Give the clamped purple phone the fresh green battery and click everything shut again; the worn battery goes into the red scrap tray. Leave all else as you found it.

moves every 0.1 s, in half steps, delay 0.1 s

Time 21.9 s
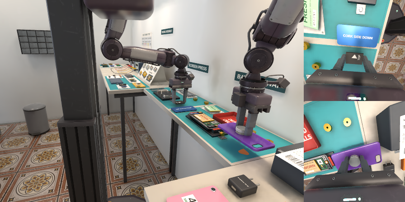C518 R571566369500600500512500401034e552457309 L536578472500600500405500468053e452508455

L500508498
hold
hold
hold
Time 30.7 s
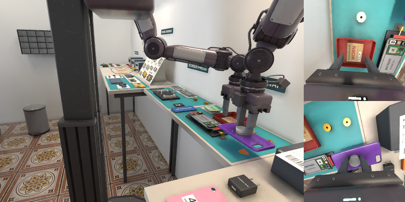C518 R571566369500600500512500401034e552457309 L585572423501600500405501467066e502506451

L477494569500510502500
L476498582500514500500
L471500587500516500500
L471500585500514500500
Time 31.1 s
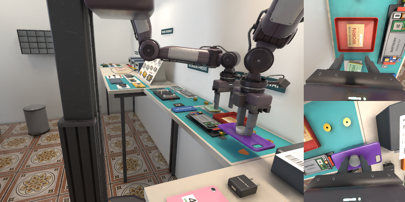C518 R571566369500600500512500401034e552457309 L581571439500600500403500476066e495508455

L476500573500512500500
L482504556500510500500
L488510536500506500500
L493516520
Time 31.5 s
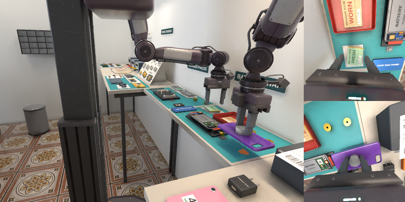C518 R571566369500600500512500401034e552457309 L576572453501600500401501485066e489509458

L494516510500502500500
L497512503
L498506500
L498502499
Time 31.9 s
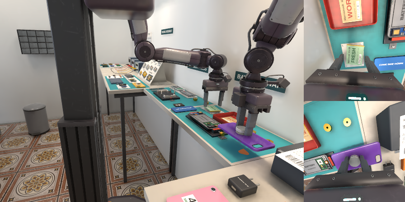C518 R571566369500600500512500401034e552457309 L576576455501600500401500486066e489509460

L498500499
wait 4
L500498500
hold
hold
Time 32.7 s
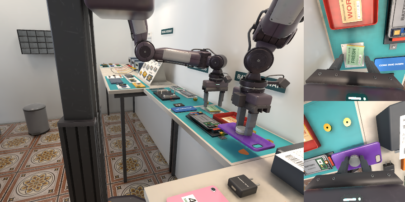C518 R571566369500600500512500401034e552457309 L576576455501600500401501486066e489509460

hold
L498502499
L498506499500500502500
L498508500
L498508500
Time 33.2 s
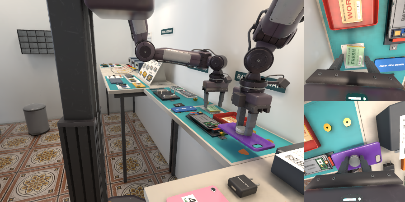C518 R571566369500600500512500401034e552457309 L576577454500600500401500486066e490509461

L496508501
L496504501
L498502499
hold
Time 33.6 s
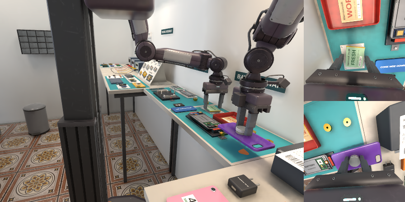C518 R571566369500600500512500401034e552457309 L576578454500600500401500486066e490509461

L498498500500500498476
L498498500
L498500500500500500500
hold
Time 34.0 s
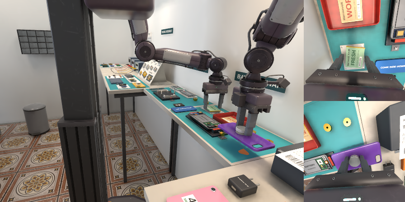C518 R571566369500600500512500401034e552457309 L576579454500600500401500486066e490509462

hold
hold
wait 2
L498488500
L495478497
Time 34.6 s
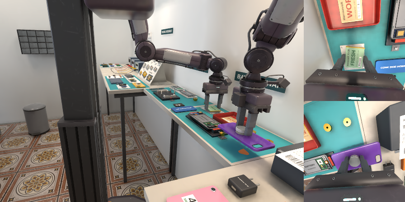C518 R571566369500600500512500401034e552457309 L576579454500600500401500486055e490509462

L491468488500498500500
L485462479500496500500
L475470465500494500500
L470482452500494500500
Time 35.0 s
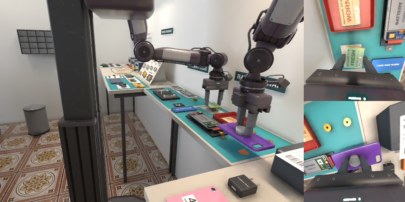C518 R571566369500600500512500401034e552457309 L575573453500600500401500485055e488510458

L460492437500492500500
L456498426500490500500
L450500419500488500500
L450498419500488500500
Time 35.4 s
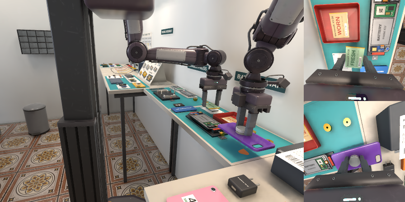C518 R571566369500600500512500401034e552457309 L567570438500600500402500478055e480511455

L454500427500490500500
L460504437498492500500
L470506452498494500500
L477508464500494500500
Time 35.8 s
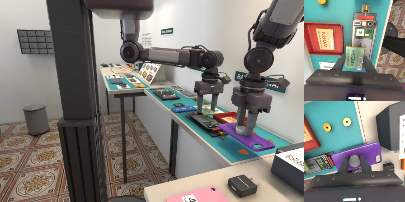C518 R571566369500600500512500401034e552457309 L558570423500600500404500471055e475511455

L484508477
L491506490
hold
L496500501
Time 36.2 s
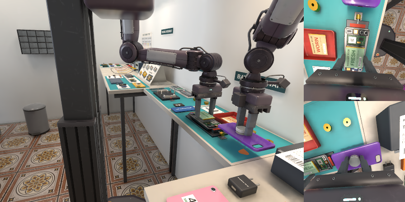C518 R571566369500600500512500401034e552457309 L554572416500600500405500468055e475511456

hold
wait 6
L499504502
L499508502
L499508502
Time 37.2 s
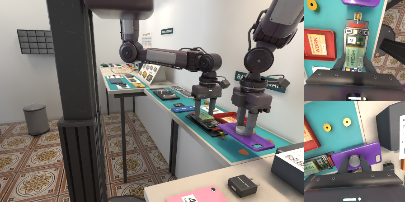C518 R571566369500600500512500401034e552457309 L554573416500600500405500468055e475511456

L499506502
L497508503
L497508503
L495512503
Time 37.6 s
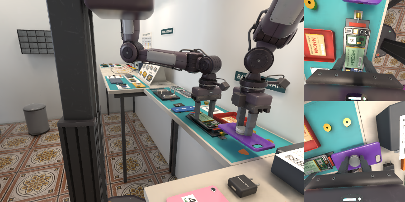C518 R571566369500600500512500401034e552457309 L554575416500600500405500468055e475511457

L495516503
L493518504
L493520504
L493522504
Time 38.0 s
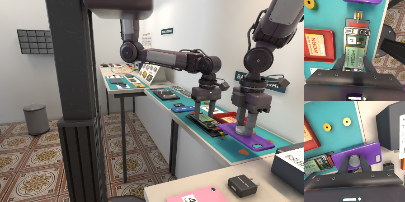C518 R571565369500600500512500401034e552457309 L554575416500600500405500468055e475511457

L493520504500498500500
L495514503
L495506503
L497502503
L499498502
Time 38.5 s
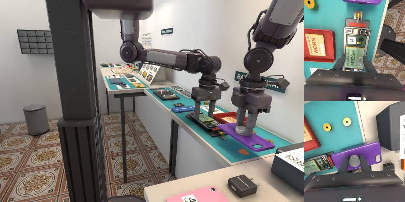C518 R571566369500600500512500401034e552457309 L554575416500600500405500468055e475511457

L499496502
hold
hold
L499496502500500500510
L499496502500500500509
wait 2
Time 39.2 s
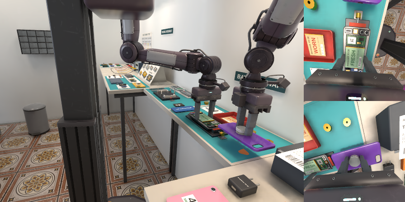C518 R571566369500600500512500401034e552457309 L554575416500600500405500468055e475511457

hold
hold
L496496501
L496490501
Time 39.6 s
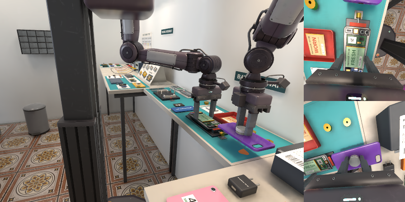C518 R571566369500600500512500401034e552457309 L554575416500600500405500468064e475511457

L494486510
L491484525
L485488543
L479494558
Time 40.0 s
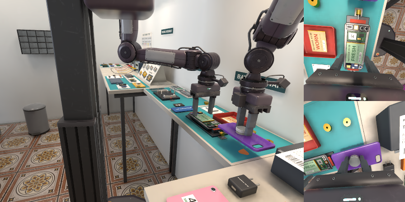C518 R571566369500600500512500401034e552457309 L553571420500600500405500468064e473511456

L475498576
L470500591
L468500598
L466500601
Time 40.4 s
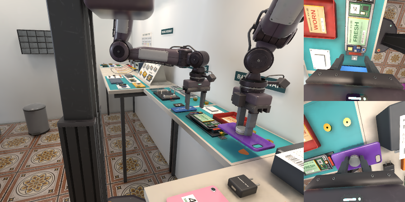C518 R571566369500600500512500401034e552457309 L548571435500600500405500468064e463510457

L467500602
L468500600
L472502589
L475506576
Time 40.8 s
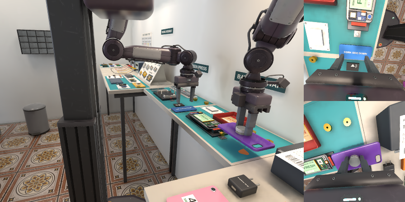C518 R571566369500600500512500401034e552457309 L541571457500600500405500468064e454508453

L481514558
L487522540
L492524527
L495520512
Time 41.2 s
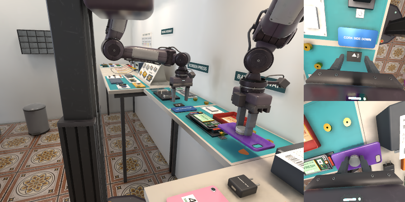C518 R571566369500600500512500401034e552457309 L537575470500600500405500468064e453508452

L497512503
L498506499
hold
hold
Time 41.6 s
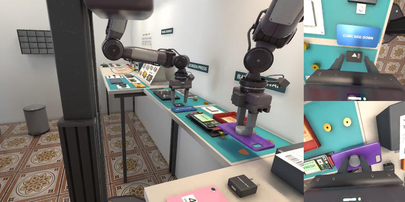C518 R571566369500600500512500401034e552457309 L536578472500600500405500468064e453508455

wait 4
L500500498
hold
hold
hold
L498502500
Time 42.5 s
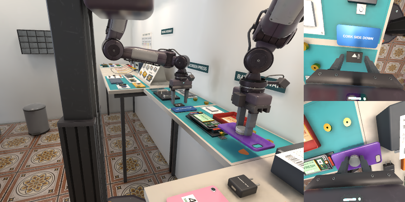C518 R571566369500600500512500401034e552457309 L536578471500600500405500468064e453508456

L498504500
L498508500
L500510498
L500508500
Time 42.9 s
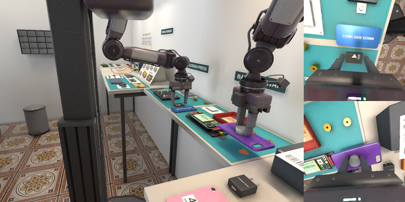C518 R571566369500600500512500401034e552457309 L536580471500600500405500468064e453508457

L498506500
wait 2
L498500500
L498500500500500500476
hold
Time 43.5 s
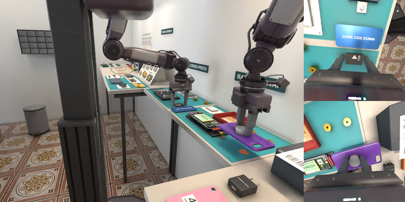C518 R571566369500600500512500401034e552457309 L536581471500600500405500468064e453508458

hold
hold
hold
hold
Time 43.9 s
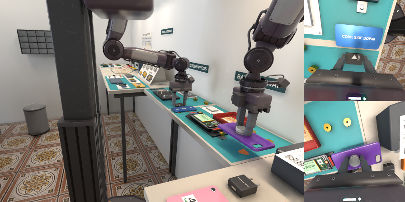C518 R571566369500600500512500401034e552457309 L536581471500600500405500468053e453508458

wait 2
L498488500
L500474498
L500460492
L503452485
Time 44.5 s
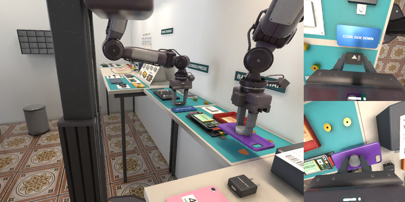C518 R571566369500600500512500401034e552457309 L537577471500600500405500468053e453508456

L507460470
L515478449
L520490429
L525496416
